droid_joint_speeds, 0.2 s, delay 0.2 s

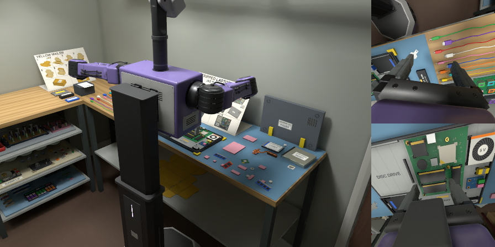R joints 87 6 69 101 -74 -83 125, 353 62 49, 0 -1 -100, -8 -100 1, 77. L joints 88 112 79 135 -70 -96 23, 300 420 131, 0 0 -100, 50 87 0, 94. Torso joints 841. Base. Camera -841 -836 840, 70 55 -45, 62 -78 1

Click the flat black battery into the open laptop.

[0.21, 0.43, -0.05, 0.48, 0.02, 0.03, -0.01, 0.18, 0.05, -0.39, -0.12, -0.14, -0.08, 0.07, -0.64, 0.38, 0.001, 0.000, 0.000, 0.00]
